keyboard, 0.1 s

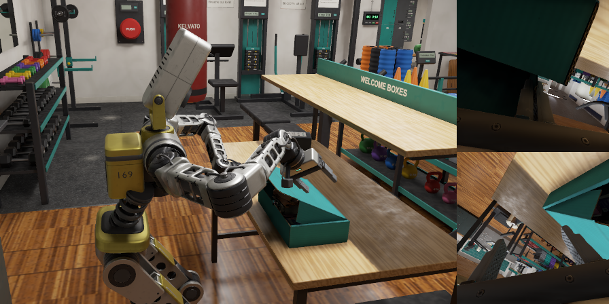R 278 498 1166, 67 69 29, -74 55 39, 83. L 181 645 1552, 93 27 24, -28 13 95, 2. Base. Camera 750, 1 33 94, 100 -2 0

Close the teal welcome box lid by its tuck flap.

R> a4 r5 w8 k3 q2 z5 L> x2
